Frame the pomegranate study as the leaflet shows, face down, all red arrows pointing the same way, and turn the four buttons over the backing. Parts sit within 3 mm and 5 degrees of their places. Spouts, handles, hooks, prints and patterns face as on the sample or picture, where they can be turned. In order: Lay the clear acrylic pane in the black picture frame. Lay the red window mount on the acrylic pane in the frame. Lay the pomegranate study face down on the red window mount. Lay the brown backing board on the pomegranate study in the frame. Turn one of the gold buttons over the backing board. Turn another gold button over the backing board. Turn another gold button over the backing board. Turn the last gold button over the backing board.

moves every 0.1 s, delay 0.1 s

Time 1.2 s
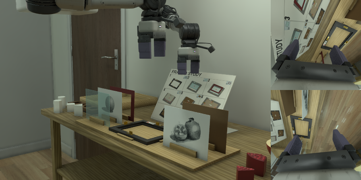C509 R517510498503600501451502413094e438463474 L560533581501600495435497424094e542465660

hold
L500500499
L501500498 B498500500
L503500497 B496500500
L504500496 B493500500
L505500493 B491500500
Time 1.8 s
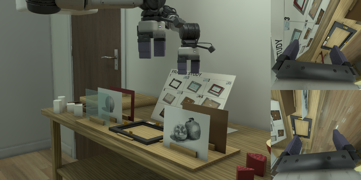C509 R516510499503600501451502413094e437463475 L561533581501600495435497424094e541467660

L506500491 B489500500
L507500490 B488500500
L509500490 B487500500
L509500489 B485500500
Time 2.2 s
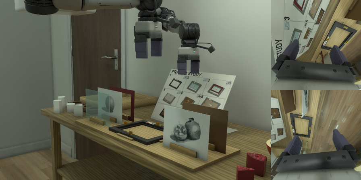C509 R513510503503600501451502413094e434463479 L561533581501600495435497424094e538470660

L509500488 B484500500
L510500488 B484500501
L511500487 B484500501
L510500487 B484500500
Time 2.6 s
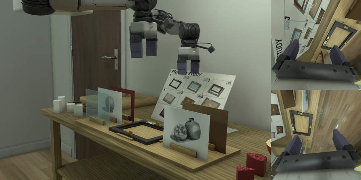C509 R509510508503600501451502413094e430463484 L561533581501600495435496424094e535474660

L509500487 B484500500
L509500488 B484499500
L509500489 B485499500
L508500489 B486500500
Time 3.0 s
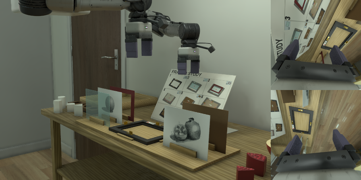C509 R505510513503600501451502413094e425463489 L560533581501600495435497424094e532477660

L509500490 B488501500
L507499491 B489500500
L505500493 B491499500
L503500494 B493500500
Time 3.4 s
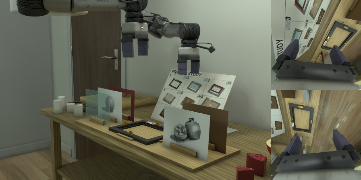C509 R502510517503600501451502413094e422463493 L560532581501600495435497424094e529478659

L503500497 B496501500
L503500499 B498500500
hold
hold
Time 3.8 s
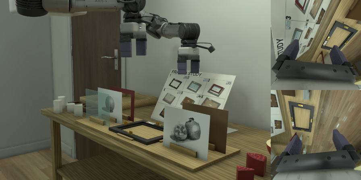C509 R501510518503600501451502413094e422463494 L560533581501600495435497424094e529479659

hold
hold
L498501499
L496504499502501499500
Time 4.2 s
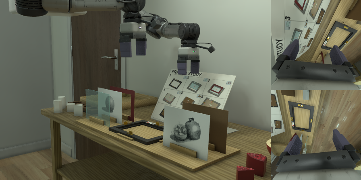C509 R501510518503600501451502413094e422463494 L560533581501600495435497424094e529479659

L492507498504501497500
L487510496505502496500
L483512495506503495500e500504493
L479514494507503493500e500503492
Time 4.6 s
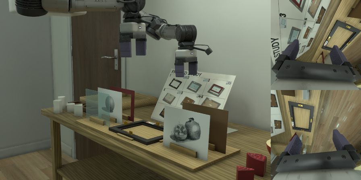C509 R501510518503600501451502413094e422463494 L556536580505600500433504426094e528481657

L476515493507504491500e499505490
L471516491507505489500e498508488
L468515491506506487500e498509487
L464513489504506486500e497509485
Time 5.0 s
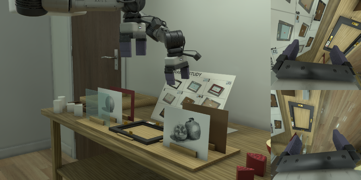C509 R501510518503600501451502413094e422463494 L546542577519598510431521431094e528484652

L462510488502506485500e497508484
L458508488500507485500e497508483
L455506488497507485500e497508482
L453503489494508485500e497508482
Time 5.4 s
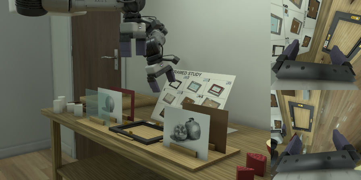C509 R501510518503600501451502413094e422463494 L529546572541591509431537438094e527487645

L452499490491508486500e497507482
L450497492488508488500e497506482
L448495497486507491500e497505483
L448493501485506494500e498504484
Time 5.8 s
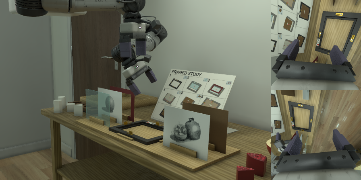C509 R501510518503600501451502413094e422463494 L509546568558581491432542440094e526490638

L450492506484505497500e498503484
L452491509484504500500e498503486
L456490512485504502500e498502487
L461488513485503504500e499501488
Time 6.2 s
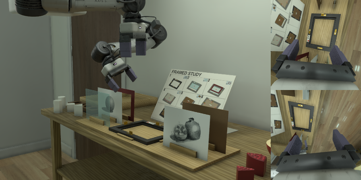C509 R501510518503600501451502413094e422463494 L488542571560574469429530436094e525491631

L466488514486503505500e500501489
L471489513488503506500e499501490
L476489513490502506500e499500491
L480490512491501505500e499500492
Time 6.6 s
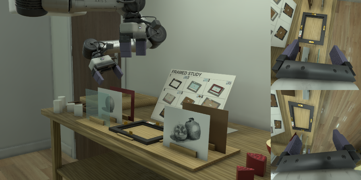C509 R501510518503600501451502413094e422463494 L474537576553570452425513435094e525491627

L484491510493501505500e499500493
L488494508495501504500e500500495
L493495506497501503500e500499497
L497497503498500501500e500500498
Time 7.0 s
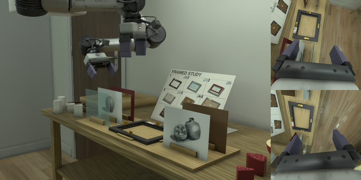C509 R501510518503600501451502413094e422463494 L468534580548568445423501436094e524491625

L499499501
L500500500500500500500
L500500500
hold
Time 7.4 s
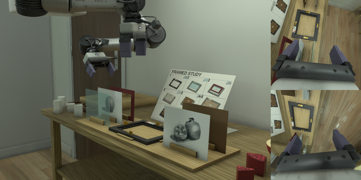C509 R501510518503600501451502413094e422463494 L467533581547568444423500436094e524491625

L500502500500500500460
L500506500500500500460
L500511500500500500460e497504510
L500519500e494507517
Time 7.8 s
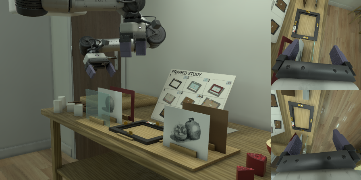C509 R501510518503600501451502413094e422463494 L467536580547568444423500436087e524492626

L500526501500500500460e492509520
L500529500500500500460e491509518
L500529500500500500461
L500528500
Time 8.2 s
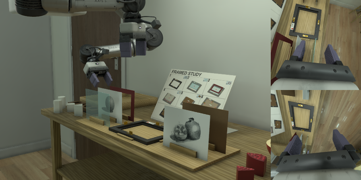C509 R501510518503600501451502413094e422463494 L467547581547568444424500436051e520496633

L500525500500500500464
L500519500
L500512500
L500505500
